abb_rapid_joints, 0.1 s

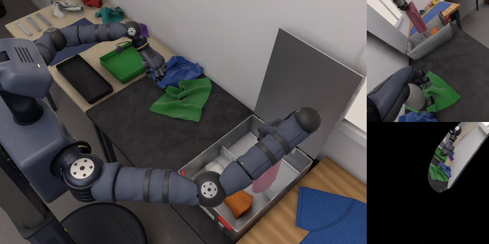R joints 90 53 -61 47 99 -110 -84, 561 -474 1138, -1 -17 -98, 10 98 -17, 3, tips 19 42 123, 20 62 126, 4 58 125, -12 53 120, -27 55 109. L joints 77 41 -77 80 107 -66 -49, 586 146 994, 0 0 -100, -16 99 0, 24, tips 15 -27 124, 21 -66 125, 4 -66 125, -12 -67 121, -28 -68 110. Torso joints 737. Base. Camera -37 -738 2062, 41 46 -79, 73 -68 -1
T_ROB_R: MoveAbsJ [90.0,52.9,-61.5,47.1,98.5,-109.7,-83.8], vmax, fine, tool0;
T_ROB_R: g_MoveTo 2.8;
T_ROB_R: Set_thumb [19.2,42.2,122.5];
T_ROB_R: Set_index [19.5,62.0,125.8];
T_ROB_R: Set_middle [4.1,58.1,124.6];
T_ROB_R: Set_ring [-12.1,52.6,119.8];
T_ROB_R: Set_little [-27.5,55.4,109.5];
T_ROB_L: MoveAbsJ [76.9,40.8,-77.5,79.7,106.6,-65.6,-48.9], vmax, fine, tool0;
T_ROB_L: g_MoveTo 23.7;
T_ROB_L: Set_thumb [15.2,-27.4,124.1];
T_ROB_L: Set_index [21.0,-65.8,125.2];
T_ROB_L: Set_middle [4.0,-66.5,125.2];
T_ROB_L: Set_ring [-12.4,-66.8,121.4];
T_ROB_L: Set_little [-27.9,-68.3,109.7];
Set_torso [736.6];
Set_base [0.0,0.0,0.0];

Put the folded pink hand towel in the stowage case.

T_ROB_R: MoveAbsJ [90.5,51.1,-62.0,43.8,97.6,-109.7,-85.3], vmax, fine, tool0;
T_ROB_R: g_MoveTo 0.0;
T_ROB_R: Set_thumb [18.6,65.9,110.4];
T_ROB_R: Set_index [19.9,43.2,118.8];
T_ROB_R: Set_middle [4.7,51.4,121.4];
T_ROB_R: Set_ring [-12.1,53.0,120.1];
T_ROB_R: Set_little [-27.4,55.8,109.5];
T_ROB_L: MoveAbsJ [76.7,39.6,-77.5,77.3,107.0,-66.1,-50.1], vmax, fine, tool0;
T_ROB_L: g_MoveTo 24.1;
T_ROB_L: Set_thumb [15.1,-27.0,124.2];
T_ROB_L: Set_index [21.1,-65.9,125.2];
T_ROB_L: Set_middle [4.0,-66.4,125.3];
T_ROB_L: Set_ring [-12.4,-66.4,121.5];
T_ROB_L: Set_little [-27.9,-68.4,109.7];
Set_base [22.0,0.0,0.0];
